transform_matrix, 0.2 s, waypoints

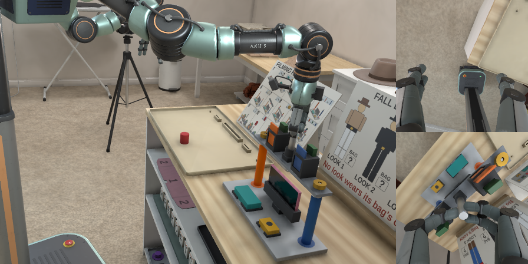R 450 -700 245, 7 6 -100, 85 52 9, 7, tips 0 -13 130, 12 11 130, -12 11 130. L 566 181 217, 0 0 -100, 0 -100 0, 126, tips 0 75 145, 12 -74 147, -12 -74 147. Base. Camera -321 -1269 643, 57 71 -41, 80 -60 8
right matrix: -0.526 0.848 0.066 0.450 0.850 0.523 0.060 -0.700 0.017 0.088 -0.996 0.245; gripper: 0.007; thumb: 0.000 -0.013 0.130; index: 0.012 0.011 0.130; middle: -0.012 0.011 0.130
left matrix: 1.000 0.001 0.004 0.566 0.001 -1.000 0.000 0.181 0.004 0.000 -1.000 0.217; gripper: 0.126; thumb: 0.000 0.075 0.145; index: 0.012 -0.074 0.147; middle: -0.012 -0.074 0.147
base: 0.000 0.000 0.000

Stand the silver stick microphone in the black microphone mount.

right matrix: -0.526 0.848 0.066 0.450 0.850 0.523 0.060 -0.700 0.017 0.088 -0.996 0.241; gripper: 0.000; thumb: 0.000 -0.008 0.128; index: 0.012 0.005 0.127; middle: -0.012 0.004 0.126
left matrix: 1.000 0.001 -0.002 0.566 0.001 -1.000 0.002 0.181 -0.002 -0.002 -1.000 0.217
